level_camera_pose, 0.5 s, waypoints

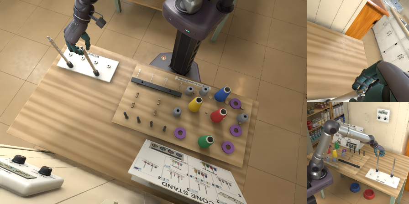R -283 636 464, 1 100 2, -78 2 -63, 16, tips 14 31 124, 21 62 126, 4 62 126, -13 63 122, -27 65 109. Base. Camera 871, 2 94 34, 100 -2 0
R429659366501600502422502437016t500500500i500500500m500500500r500500500l500500500 B500500500

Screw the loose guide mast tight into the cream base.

R429658366500600501487501401000t501509500i500493500m500495500r500489500l500490500
